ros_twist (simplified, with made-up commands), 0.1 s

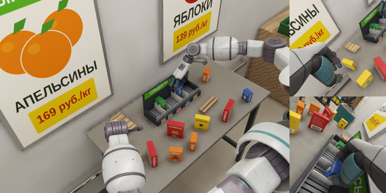R 781 -162 111, 10 5 -99, -2 100 4, 48, tips 21 23 153, 34 92 155, 9 92 155. L 599 446 271, 0 0 -100, -95 30 0, 20, tips 21 -38 153, 34 -78 154, 9 -79 155. Base. Camera -105 829 1338, 55 -44 -70, -66 -75 -5

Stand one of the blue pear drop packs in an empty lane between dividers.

right_twist: {linear: {x: -0.008, y: 0.001, z: -0.047}, angular: {x: 0.00, y: 0.00, z: 0.00}}
right_gripper: {position: 0.033}
right_thumb: {thumb_x: 0.000, thumb_y: 0.000, thumb_z: 0.000}
right_index: {index_x: 0.000, index_y: 0.000, index_z: 0.000}
right_middle: {middle_x: 0.000, middle_y: 0.000, middle_z: 0.000}
left_twist: {linear: {x: 0.000, y: 0.000, z: 0.000}, angular: {x: 0.00, y: 0.00, z: 0.00}}
left_gripper: {position: 0.020}
left_thumb: {thumb_x: 0.000, thumb_y: 0.000, thumb_z: 0.000}
left_index: {index_x: 0.000, index_y: 0.000, index_z: 0.000}
left_middle: {middle_x: 0.000, middle_y: 0.000, middle_z: 0.000}
cmd_vel: {linear: {x: 0.000, y: 0.000}, angular: {z: 0.00}}
